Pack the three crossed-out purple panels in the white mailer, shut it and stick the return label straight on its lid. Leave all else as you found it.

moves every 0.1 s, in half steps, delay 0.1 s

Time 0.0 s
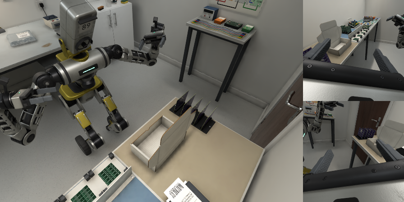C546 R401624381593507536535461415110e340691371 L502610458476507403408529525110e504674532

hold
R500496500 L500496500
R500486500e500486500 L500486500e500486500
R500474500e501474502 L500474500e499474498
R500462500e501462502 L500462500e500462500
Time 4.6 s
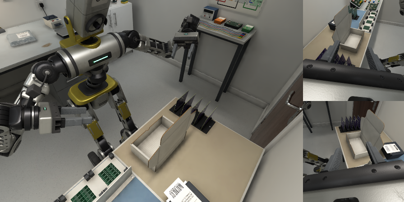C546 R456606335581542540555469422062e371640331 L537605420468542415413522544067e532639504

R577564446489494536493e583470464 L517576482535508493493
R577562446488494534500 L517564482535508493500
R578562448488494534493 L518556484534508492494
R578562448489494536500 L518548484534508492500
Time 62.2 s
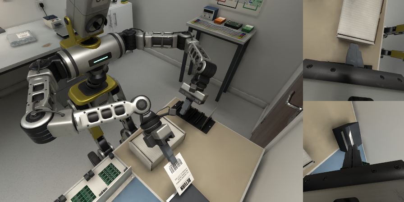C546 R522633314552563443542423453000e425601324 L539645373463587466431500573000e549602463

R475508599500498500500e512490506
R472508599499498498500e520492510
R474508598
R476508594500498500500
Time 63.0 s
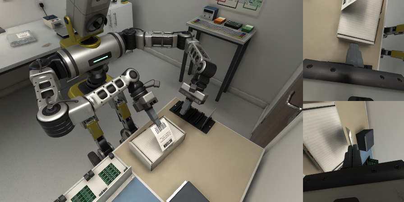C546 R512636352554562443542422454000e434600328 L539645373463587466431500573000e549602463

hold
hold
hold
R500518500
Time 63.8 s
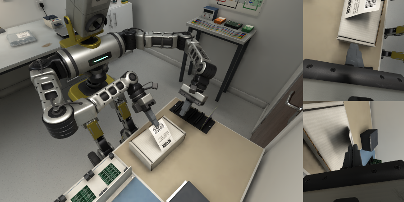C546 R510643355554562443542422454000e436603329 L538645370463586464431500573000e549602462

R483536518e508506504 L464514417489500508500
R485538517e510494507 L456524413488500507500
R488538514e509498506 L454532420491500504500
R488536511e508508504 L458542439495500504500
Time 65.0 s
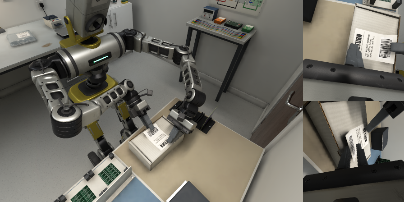C546 R506656360554562443542422455016e439606331 L524659345457580457431502573000e543611441

R482506519e515478513
R477496525e515468513
R480484520500498500500e510458510
R504472489498494501500e488458494
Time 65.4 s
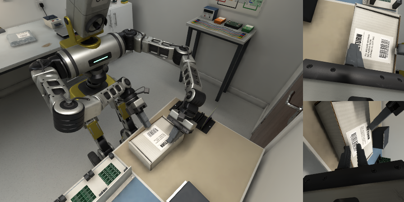C546 R502656364554562443542422455016e441601333 L524659345457580457431502573000e543611441

R530470454498490501500e463464478
R551482428501486502500
R560496417501482502500
R556510422500482500500
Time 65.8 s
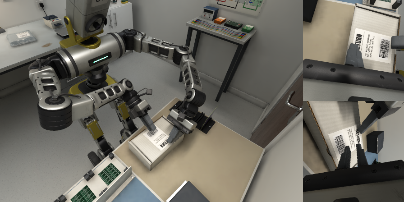C546 R509651353558562448547422459016e435594330 L524659345457580457431502573000e543611441

R546518435500486500500
R531526459500492500500
R515530481
R495522506
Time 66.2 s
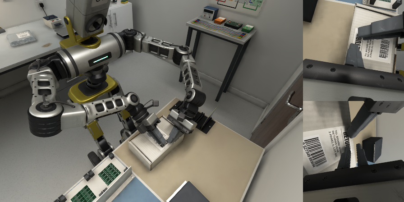C546 R517656342562563453550422463016e429596326 L524659345457580457431502573000e543611441

R477510525
R465510539
R457510546501498502500e500498500
R455510547e505496504
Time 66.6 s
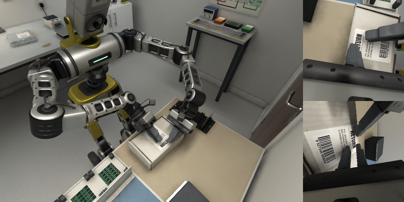C546 R513657346563561453549421464014e429598326 L524659345457580457431502573000e543611441

R457510546
R462510542
R468510534
R480508523
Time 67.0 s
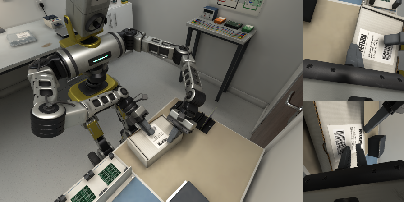C546 R505657354564561453549420464014e430598326 L524659345457580457431502573000e543611441

R488508511
R493508508
hold
R495504506 L503502500499498498520
R494488505 L502482503
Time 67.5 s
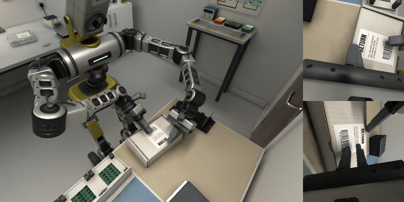C546 R504657356564561453549421464014e431598326 L524659345457580457431502573000e543611441

R488466501505500504517 L507458512502500499534
R469450483513502508500 L516442541
R444448470523502510533 L528442569500500500515
R431450462528504514500 L537446588
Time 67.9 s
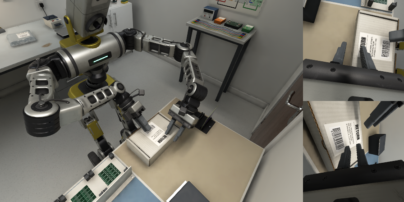C546 R500651355561565455552424460016e425594324 L526652349458580457431502573035e545607445

R427450460531504514540 L536448591500500500513
R429452463530502513540 L535450589
R435458467527502512525 L531454584501502502506
R448468474520502510500e422490507 L527464565
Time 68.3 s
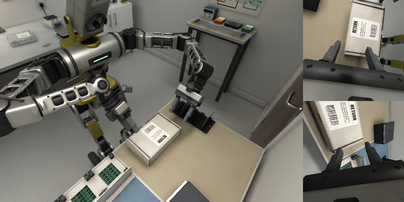C546 R485640347554579470557440444056e399588319 L533640368458580457431503572063e549603464

R467478483515502506500 L517476542
R483490491 L509488521
hold
hold
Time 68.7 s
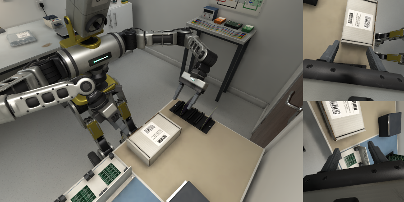C546 R477635343550584479559449437070e386587320 L537634379457580457431502572069e549602472

hold
hold
R500502500501500502500
hold
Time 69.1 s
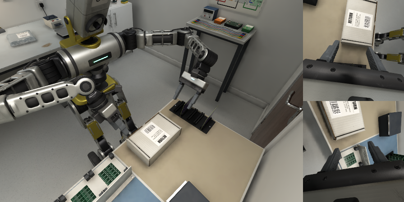C546 R477635343550584479559449437070e386587320 L538634379457580457431502573069e549602472

hold
hold
hold
hold
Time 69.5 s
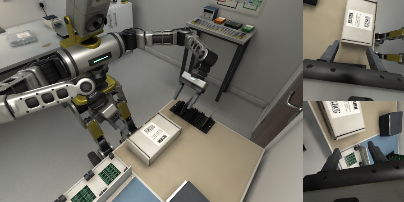C546 R477635343549585479560450437070e386587320 L538634379457580457431502573069e549602472

hold
hold
hold
hold
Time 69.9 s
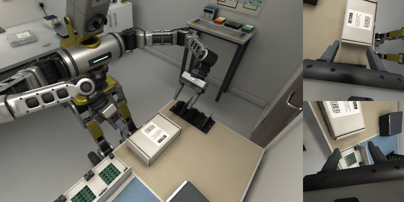C546 R477635343549585479560450437070e386587320 L538634379457580457431502573069e549602472

done
